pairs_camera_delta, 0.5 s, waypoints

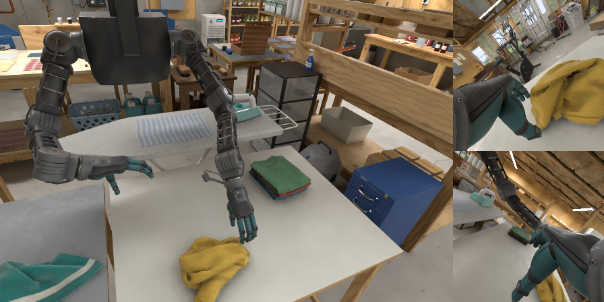R -293 94 805, 36 64 68, 83 -55 7, 96, tips 15 -12 123, 21 106 124, 4 106 125, -13 107 122. L 38 255 823, 3 92 40, -38 -36 85, 69, tips 15 -5 125, 21 -89 126, 4 -89 125, -12 -89 122. Base. Camera 740, 5 -82 -57

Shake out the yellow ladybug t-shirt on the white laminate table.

R: position x=+0 y=+0 z=+0 | L: position x=-6 y=+33 z=+20 grip=-1 thumb thumb_x=+0 thumb_y=+0 thumb_z=+0 index index_x=+0 index_y=+0 index_z=+0 ring ring_x=+0 ring_y=+0 ring_z=+0 | base forward=+0 left=+0 turn_left=+0.0
